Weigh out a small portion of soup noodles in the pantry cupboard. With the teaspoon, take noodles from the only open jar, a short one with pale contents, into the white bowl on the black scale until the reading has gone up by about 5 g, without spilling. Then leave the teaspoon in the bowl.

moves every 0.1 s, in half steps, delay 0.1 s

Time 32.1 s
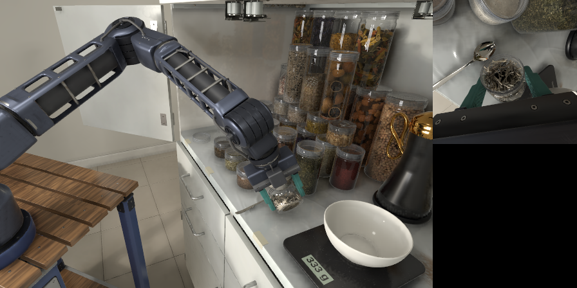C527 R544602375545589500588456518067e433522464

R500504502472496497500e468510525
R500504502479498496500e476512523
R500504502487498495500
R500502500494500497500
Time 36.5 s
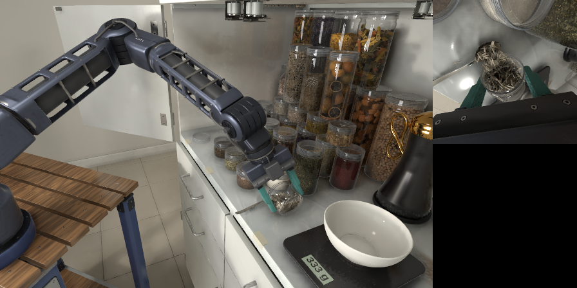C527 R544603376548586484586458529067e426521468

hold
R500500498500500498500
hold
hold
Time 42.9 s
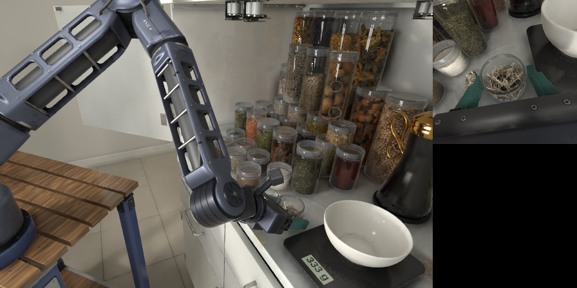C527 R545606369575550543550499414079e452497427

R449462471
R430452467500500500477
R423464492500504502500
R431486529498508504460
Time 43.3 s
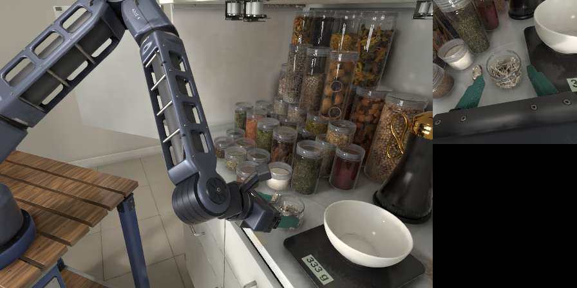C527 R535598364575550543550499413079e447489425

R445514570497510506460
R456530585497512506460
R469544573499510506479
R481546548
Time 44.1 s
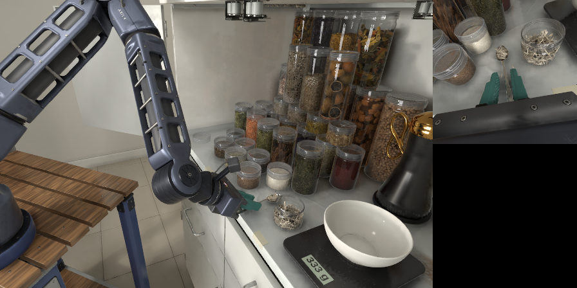C527 R525608380576554536543500409022e436490439

hold
hold
R500500500500500500478
hold
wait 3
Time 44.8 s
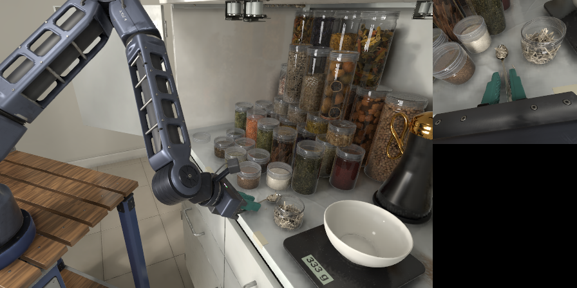C527 R525608380576554536543500409007e436491439

hold
R500494500
R502486498
R502466496500500498500
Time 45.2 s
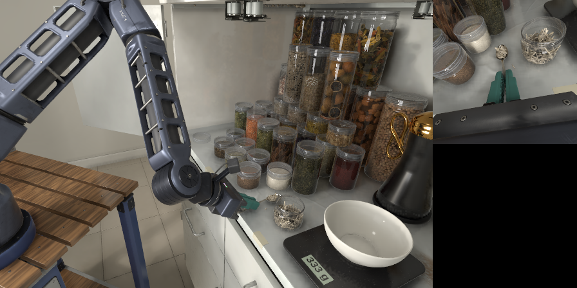C527 R525608380576554536543500409006e436491439

R503446492502502496500
R505428489503502494500
R507418485503502494500
R512416479503502494500
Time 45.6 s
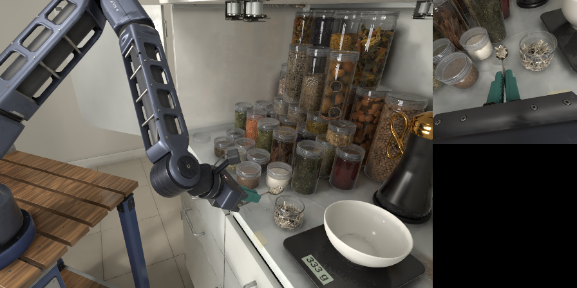C527 R526598378578552536542500409006e430482435

R521420466
R533434450500502498500
R543450433
R550466423498502502500
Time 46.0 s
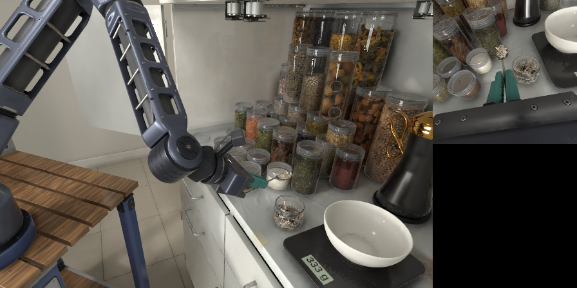C527 R530586372579550535541500409006e428476429

R554478414498502504500
R556484414497500506500
R556486414497500506500
R556488414497500506500
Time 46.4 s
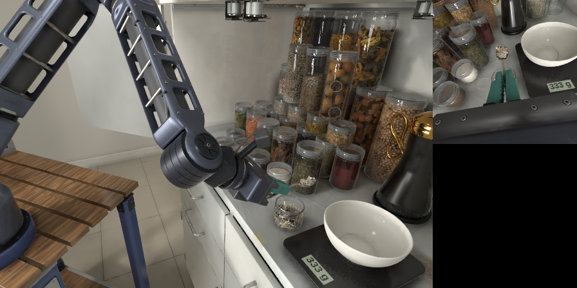C527 R538582360578552534540500409006e435477423

R556488414497500506500
R556490420491500509500
R553494430481498512500
R545502449472496517500
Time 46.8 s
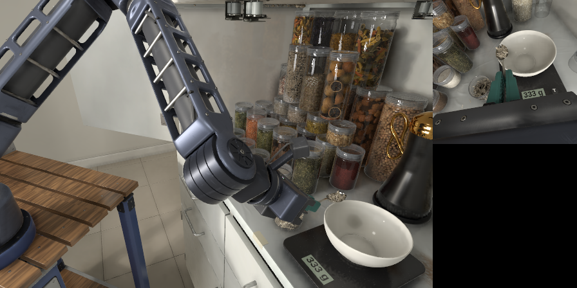C527 R549580343575558533541499409006e447482414

R537506466464494520500
R530510483460494522500
R527512493460494522500
R526512495460494520500
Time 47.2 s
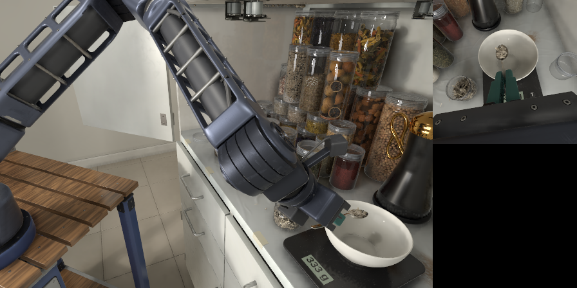C527 R556581338566572521545485412006e451489420

R524510498460492518500
R520510498459490514500
R516508496459486510500
R510508499458482504500
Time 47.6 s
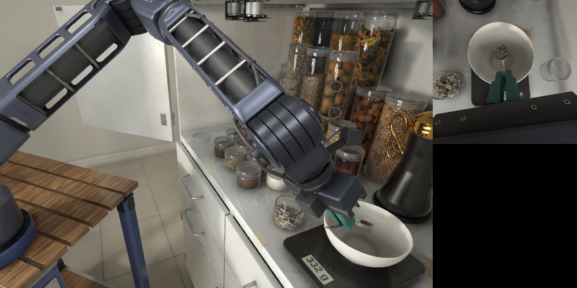C527 R560583337557582506552469420006e452497428

R506506497460480498500
R504504500459476494500
R504504498461476494500
R502502500461476494500
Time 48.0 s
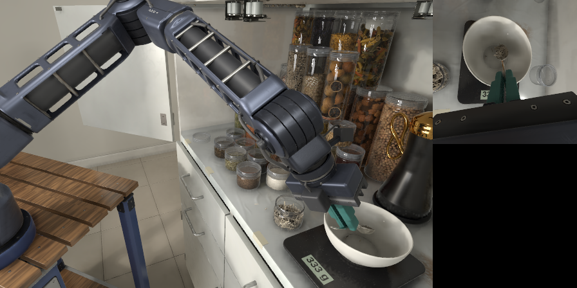C527 R561584337558582495560454435006e451502434

R502504502461476494500
R502504500461476494500e492542543
R502504500461476494500
R504504500461476494500
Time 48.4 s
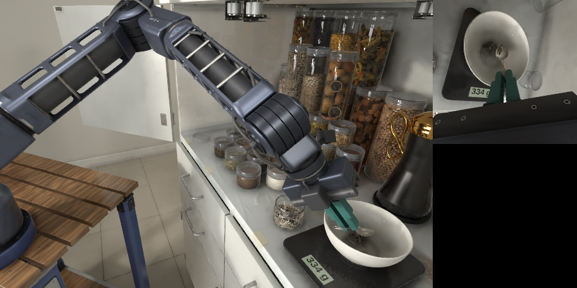C527 R561585337562577485566438457006e450507441

R502504502463476494500
R502504500467480493500
R500502500475486494500
R502502502484492498500
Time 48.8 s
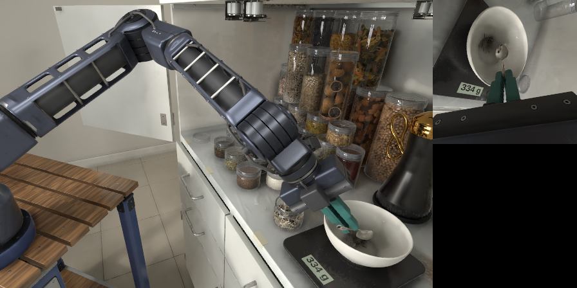C527 R562586337567570478568429481006e449516448

R500500500492496499500
R500500498
hold
R500500500
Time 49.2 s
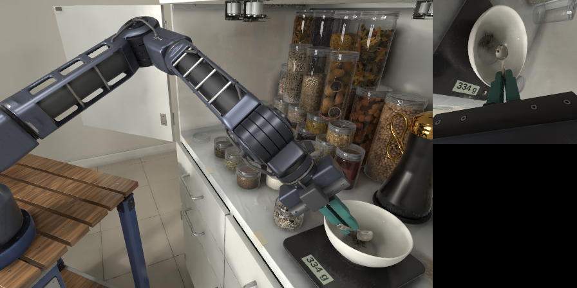C527 R562586337569568475567427489006e448519450

hold
R500498500502500500500
R498494500504502500500
R494486501510506499500
R488474501518510498500
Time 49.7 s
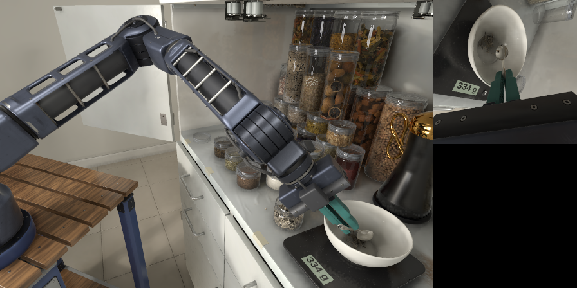C527 R562585337569568476567427486006e448517449

R482462502528516497500
R478454504534518499500
R475454509536520498500
R470462517538518498500e467430475
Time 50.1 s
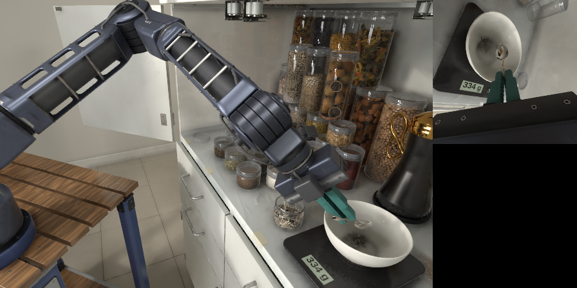C527 R558578338568571482564430467006e444505445

R465472528540516496500
R458486540540514496500
R453498555542512496500
R452506563542512496500
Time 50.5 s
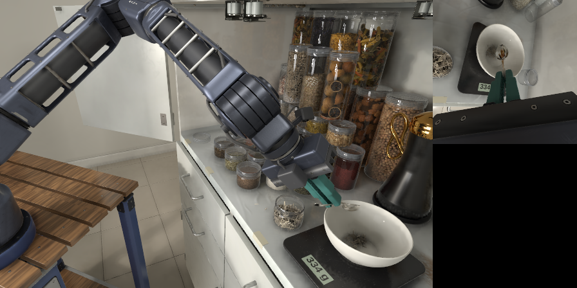C527 R551575344568573493558440446006e437494442

R450510565542512496500
R451512569542510496500
R449512568542510496500e449454491
R449512570542510496500
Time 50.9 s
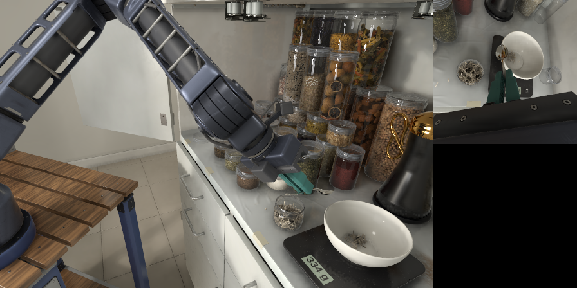C527 R543577355570571506552454428006e428485440

R449512570542510496500
R449512572542510496500
R449516572542510496500
R451524571542510494500
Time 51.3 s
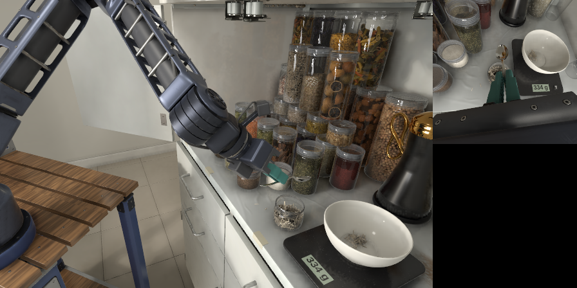C527 R535578366573567517547470417006e421479438

R454536565542510494500
R461560554538508496500
R470584541534506497500
R483602526526504497500
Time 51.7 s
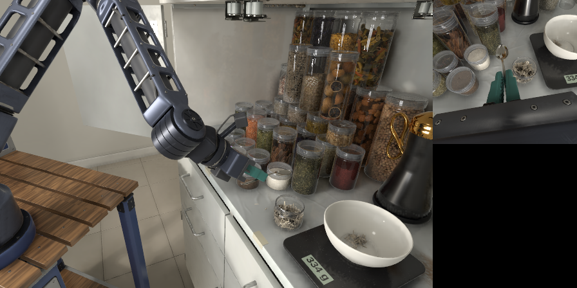C527 R527586377576559528541490410006e417476437

R491606511520502498500
R496594502512500499500
R498574498508500499500
R500546500
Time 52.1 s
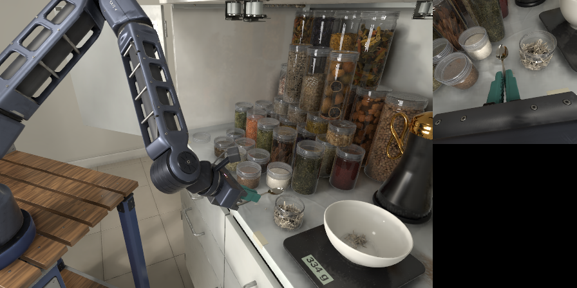C527 R525605379577554534540500408006e433489440

R500524500
R500510500
R500504500500500500516
hold
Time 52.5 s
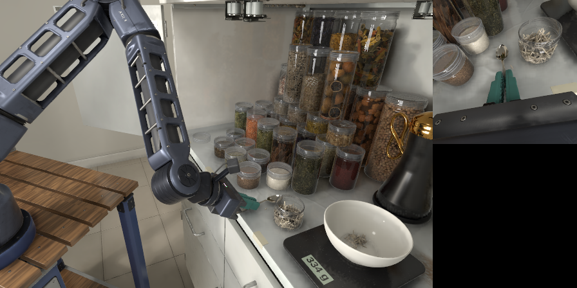C527 R525608379577554534540501408006e436492440

hold
hold
hold
hold
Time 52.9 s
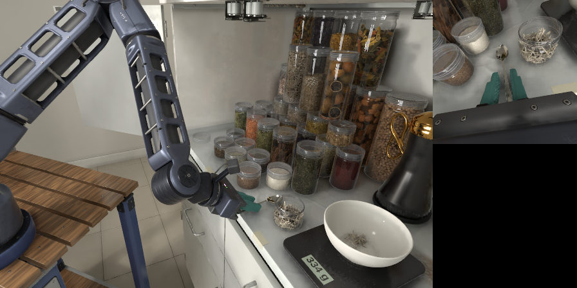C527 R526608379577554534540501408022e436492440

hold
hold
R500492500500500500508
R500484498500500500532
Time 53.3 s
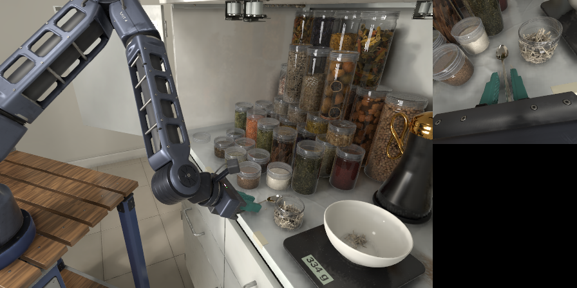C527 R526608379577554534540501408029e436492440

R502470496
R505460487500498498518
R514454458502492496500
R527454427501486494510
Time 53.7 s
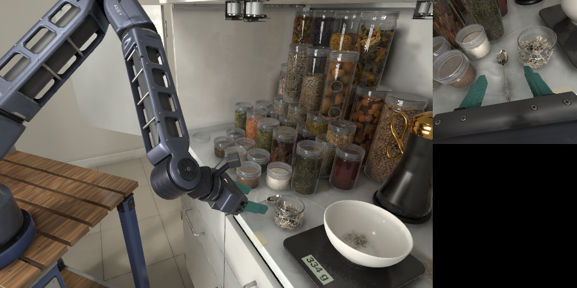C527 R526602377577553535542500409069e434487437

R539464412501484494500
R544476421501484494500
R548496455
R547514489502494498500
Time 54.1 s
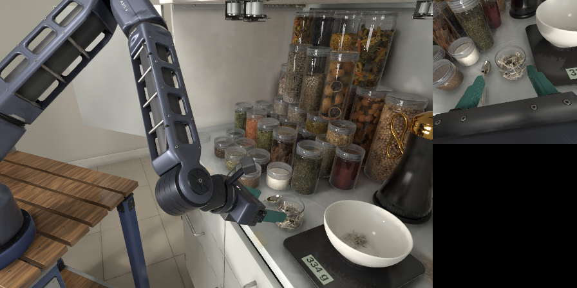C527 R534597364575550542549499413079e446489426

R544528516
R542532522
R540530522
R538528522
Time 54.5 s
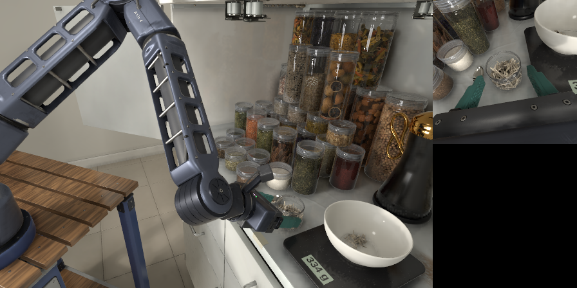C527 R541602367575550544550500414079e451494427

R532522517
R522516514
R511508507
hold
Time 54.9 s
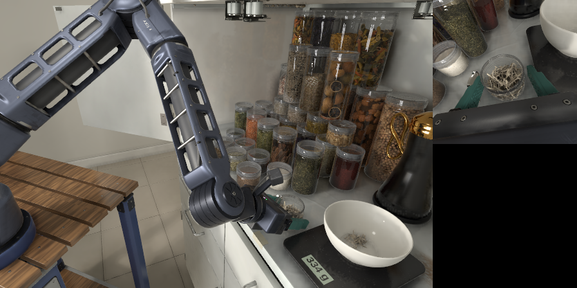C527 R546605369575550544550500414079e452497428

hold
hold
R500500500500500500483
hold
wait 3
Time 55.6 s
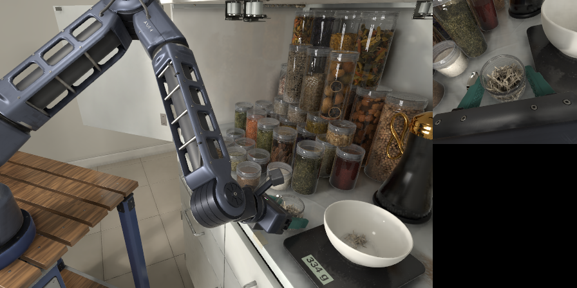C527 R546606369575550543550500414068e453498428

hold
R500496500
R500490500500500500492
R500484500494496501500
R498484500484488500500
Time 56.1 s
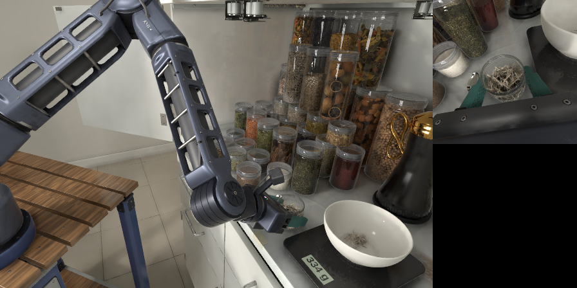C527 R546604369575550543551499414067e452497428

R496488502474480499504
R496494502470474497500
R496498504468472497500
R496498504466472497500
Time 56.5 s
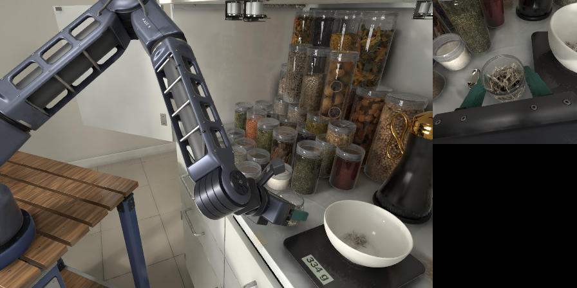C527 R545603370570556544560487421067e451498431

R496498504466472497500
R496496504466472497500
R497498506466470499500
R497496506466470499500
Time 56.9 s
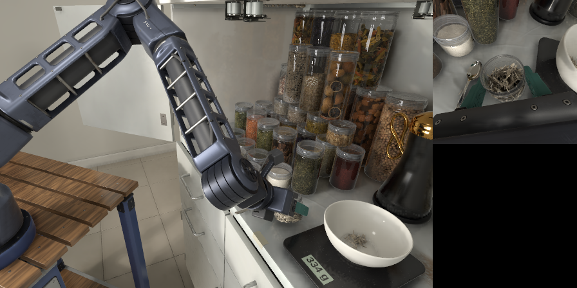C527 R545603370563565543573469439067e449502437

R497496508466472497500
R497496510466472497500
R497496508466472497500e484530542
R497494510466472497500
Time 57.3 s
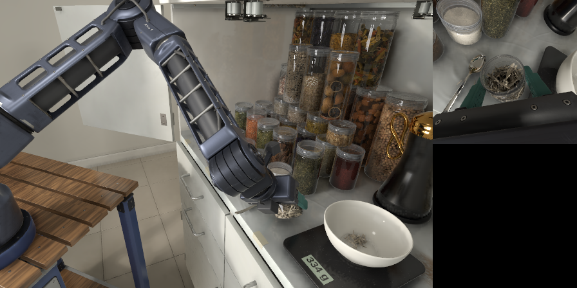C527 R544602372556573539582458461067e447506443

R499494510466472497500
R499496510464474500500
R501498508462476502500
R500500504460482502500
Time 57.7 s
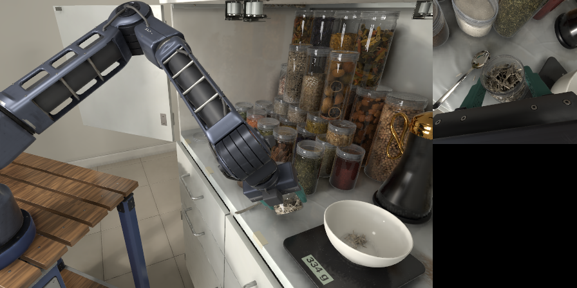C527 R544601373552579533585452481067e444510448

R502502504458484502500
R504500502458486504500e472558557
R504502502456488504500
R504502502456488504500e469552551
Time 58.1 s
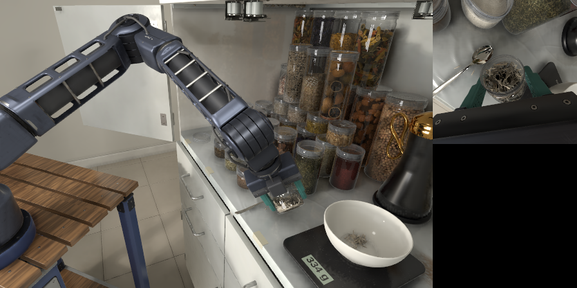C527 R544602374547587515588452504067e439521459

R504502504456488504500e466524538
R505502506458488504500e463502528
R502504504462490502500e464496524
R500504504468494497500e466498522
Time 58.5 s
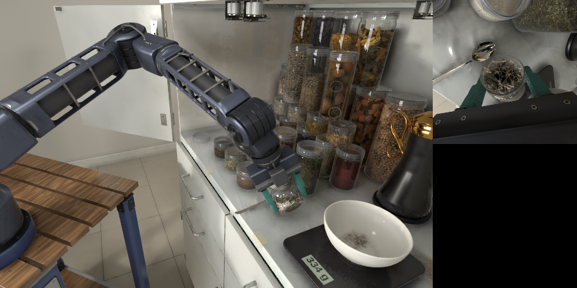C527 R545602375545589498588456520067e435523464

R500504502477498494500e472504519
R498504502485500495500e480508516
R500504500492500497500
hold
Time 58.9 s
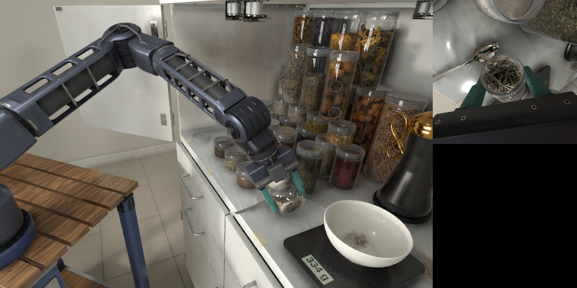C527 R545603375547587486586458528067e429524468

R500500500
hold
hold
hold
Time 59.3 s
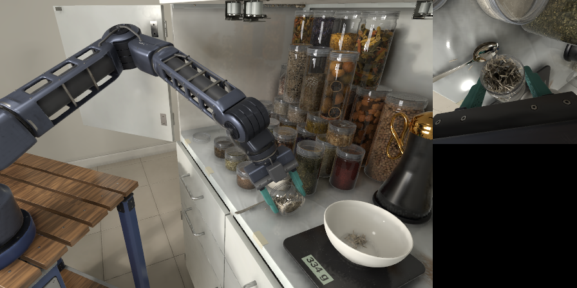C527 R545603375548587486586457528067e429524468

R498500500
hold
R498500500498500500500
hold
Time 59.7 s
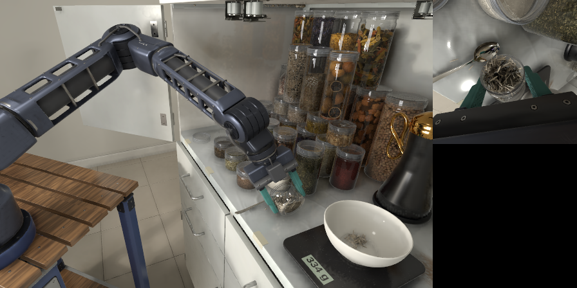C527 R545603375548587486586457528067e429524468

R500500500498500498500
R500500500498500498500
R500500500498500498500
R500500500
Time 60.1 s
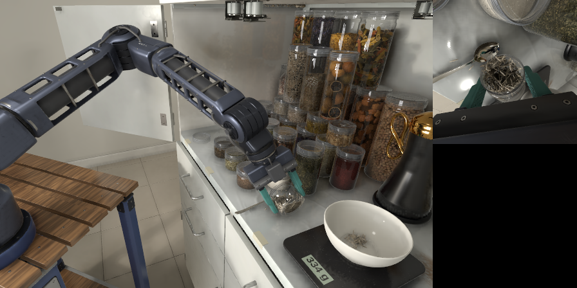C527 R545603375548586484586457529067e428525469

R500500500498500498500e496492500
Re493480495
R498500500496500498500e493470491
R500500500e495470488
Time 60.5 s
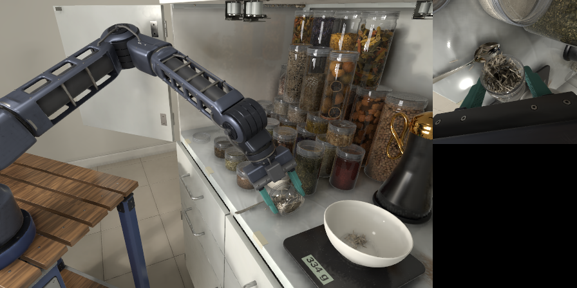C527 R545604375549586483585457529067e427523468

Re495478492
hold
R500500500498500500500
hold
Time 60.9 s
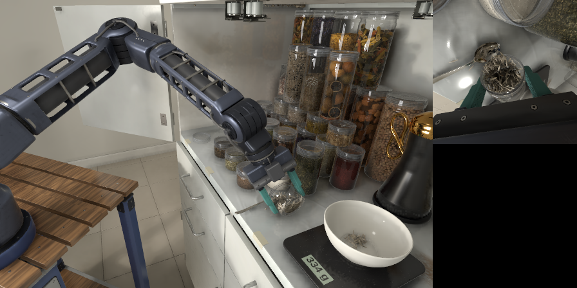C527 R545603375549585482585457530067e427520467

hold
R498498500498500498500
hold
hold
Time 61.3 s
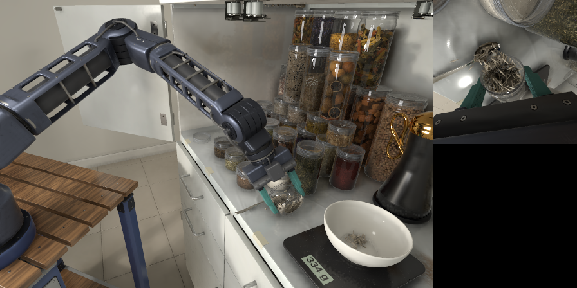C527 R545603375550585481585457530067e426521468

hold
hold
hold
hold
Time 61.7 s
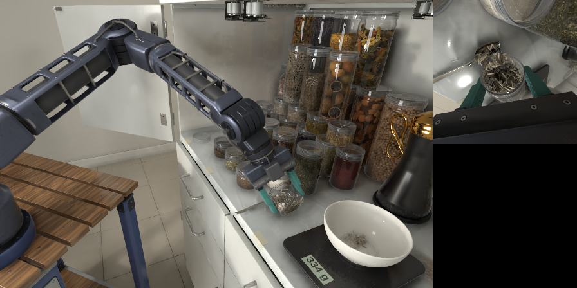C527 R545603375550585481585457530067e426521468

hold
hold
hold
hold
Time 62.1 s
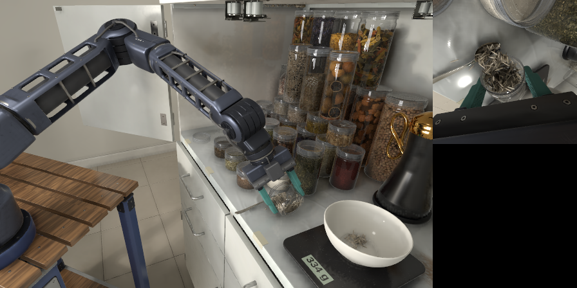C527 R545603375550585481585457530067e426521468

hold
hold
hold
hold
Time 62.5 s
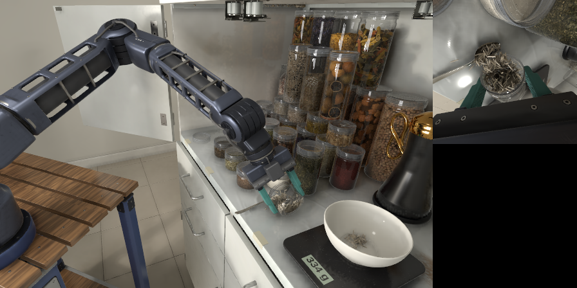C527 R545603375550585481585457530067e426521468

hold
hold
hold
hold
